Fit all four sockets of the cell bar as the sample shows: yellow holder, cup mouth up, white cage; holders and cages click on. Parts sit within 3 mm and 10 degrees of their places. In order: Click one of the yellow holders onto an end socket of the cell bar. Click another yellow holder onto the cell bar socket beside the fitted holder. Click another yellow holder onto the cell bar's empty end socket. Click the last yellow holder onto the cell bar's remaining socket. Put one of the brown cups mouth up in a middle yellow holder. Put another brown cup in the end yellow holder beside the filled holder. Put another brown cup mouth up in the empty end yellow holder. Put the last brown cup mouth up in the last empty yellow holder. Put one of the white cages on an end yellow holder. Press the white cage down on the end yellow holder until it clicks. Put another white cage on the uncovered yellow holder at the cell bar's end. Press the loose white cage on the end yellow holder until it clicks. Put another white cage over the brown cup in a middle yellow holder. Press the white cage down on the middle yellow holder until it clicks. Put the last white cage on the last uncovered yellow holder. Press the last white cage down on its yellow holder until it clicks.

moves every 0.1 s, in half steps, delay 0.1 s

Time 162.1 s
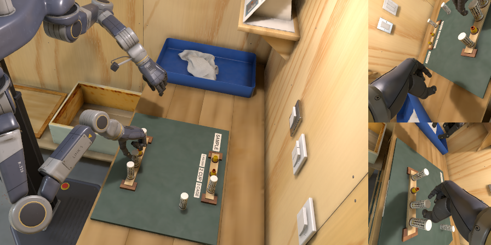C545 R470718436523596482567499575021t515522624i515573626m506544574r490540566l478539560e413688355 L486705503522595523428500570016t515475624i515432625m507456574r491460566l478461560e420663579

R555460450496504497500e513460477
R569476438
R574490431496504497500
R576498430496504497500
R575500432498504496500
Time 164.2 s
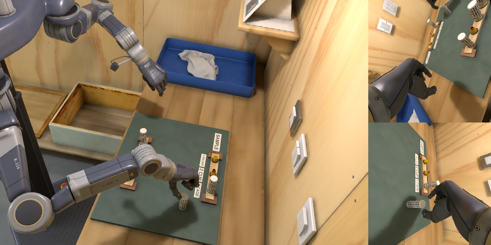C545 R514719396526593474572500569021t515522624i515573626m506544574r490540566l478539560e418677350 L485705503523595523429500570016t515475624i515432625m507456574r491460566l478461560e420663579

R496530502e500506504
R496530500501500502500e500506504
R497524499
R498516501
hold
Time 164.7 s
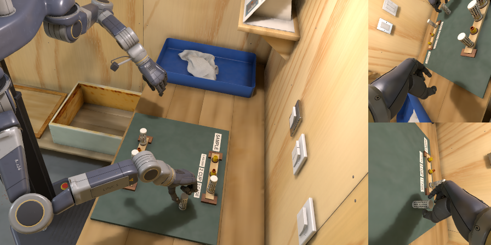C545 R514727397525593474572500569021t515522624i515573626m506544574r490540566l478539560e417680351 L485705503523595523429500570016t515475624i515432625m507456574r491460566l478461560e420663579

R497500499
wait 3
Rt500504501i500494500
hold
Rt500504500i500494500
Rt500505500i500494500
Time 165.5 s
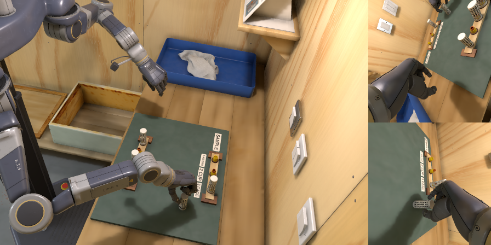C545 R514728397525593474572500569017t515524625i515569626m506544574r490540566l478539560e417680351 L485705503523595523429500570016t515475624i515432625m507456574r491460566l478461560e420663579

Rt500505500i500494500
Ri500494500
Rt500502499i500496499
Rt500508497i501491497m500500498r500500499l501500499
Rt501514496i502487495m500500497r500500497l501500497
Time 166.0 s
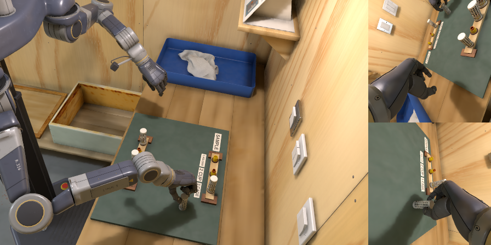C545 R514727397525593474572500569011t515527625i515563626m506544574r490540566l478539560e417680351 L485705503523595523429500570016t515475624i515432625m507456574r491460566l478461560e420663579

Rt501515496i502487496m500500497
R496490502t501516496i502487496m500500497r500500497
R494474506m500500497r500500497l501500497
R483460518500502500500t501515496m500500497
R467454540500506500500i502486495m500500497r500500497
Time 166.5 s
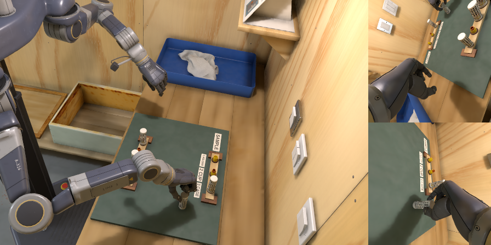C545 R514725397525593474572500569009t515529624i515562625m506544570r490540562l479539556e417680351 L485705503523595523429500570016t515475624i515432625m507456574r491460566l478461560e420663579

R455454556500510500500m500500497r500501497l500500498
R448458567500514500500
R443460572498516501500m500500497r500501498l500501498e525498516
R443462572498518501500e535494522
R445464571500520500500m500500497r500501498e542496532 L500500500
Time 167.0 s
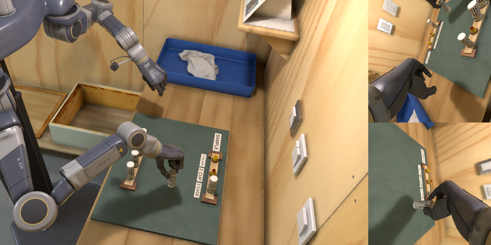C545 R502713413522593471579500561009t515529624i515562625m506544566r490541558l479540553e420679353 L485705503523595523429500570016t515475624i515432625m507456574r491460566l478461560e420663579

R445462571500520500500e550496541
R445462571500520500500m500501498r499501499l500501499e557492551
R443464572500522500500e563488562
R443468572501520502500
R444474573501518502500r500502499l500501499
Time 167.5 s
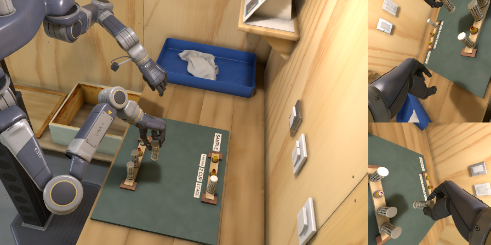C545 R486703433516593467590500544010t515529624i515562625m506545563r490542556l479541551e434677365 L486705503522595523429500570016t515475624i515432625m507456574r491460566l478461560e420663579

R448494567498518501500
R454520554498514501500
R469544535500512500500
R483560516500510500500e492524518
R491558505500506500500e488520502
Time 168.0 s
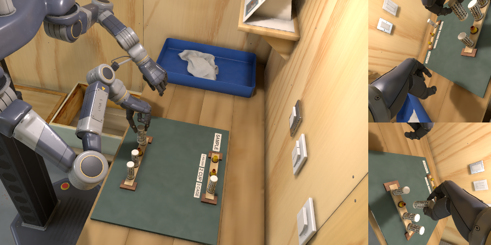C545 R474705449511593465595500530010t515529624i515562625m506545563r490543556l478542551e443679384 L486705504523595523429500570016t515475624i515432625m507456574r491460566l478461560e420663579

R497542499
R499524498
hold
R497500499
hold
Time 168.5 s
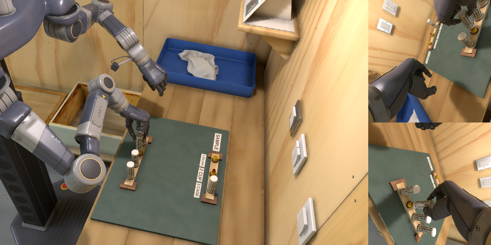C545 R473715450510593465596500528010t515529624i515562625m506545563r490543556l478542551e441683384 L486705503523595523429500570016t515475624i515432625m507456574r491460566l478461560e420663579

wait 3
R497506499
R496514500
R495518498
R496518497502500499500
R499518498
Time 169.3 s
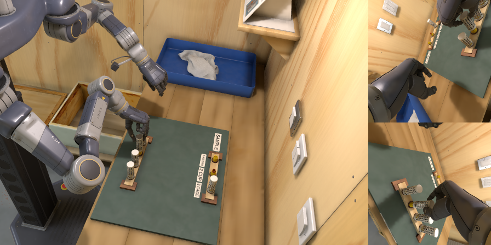C545 R473718450510593465596500528010t515529624i515562625m506545563r490543556l478542551e440684384 L486705503523595523429500570016t515475624i515432625m507456574r491460566l478461560e420663579

R499518498
R496516497
R496514497
R499508498
hold
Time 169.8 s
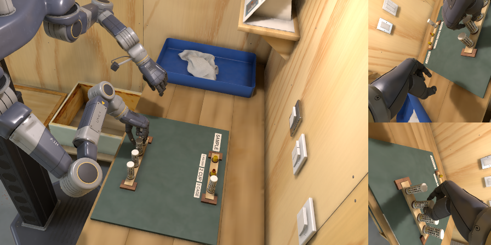C545 R473723450510593466596500528010t515529624i515562625m506545563r490543556l478542551e438687383 L486705503523595523429500570016t515475624i515432625m507456574r491460566l478461560e420663579

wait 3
Rt501507498i501493498
Rt501500500i500499500
Rt500498500i500501500
Rt500498500i500503500
Rt500497500i500504500
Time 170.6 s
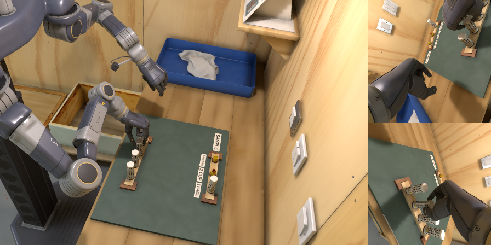C545 R473723450510593466596500528012t515527624i515563626m506545563r490543556l478542551e438687383 L486705503523595523429500570016t515475624i515432625m507456574r491460566l478461560e420663579

Rt500494500i500508500m500500502r500499502l500499501
Rt500495500m500497504r500496504l501497503
Rt500497500m500498507r500499505l500499504
Rm500498508r500499503l500499503
Rm500500506r500500506l500499506
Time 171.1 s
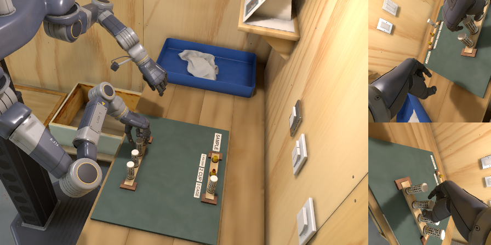C545 R473723450510593466596500528021t515521624i515572625m506543567r490541559l478540553e438687383 L486705503523595523429500570016t515475624i515432625m507456574r491460566l478461560e420663579

R495504496m500501505
R493512492m500501502r500499505
R493518492m500501502r500500502
R494518494l501500501
R495518496e496502493
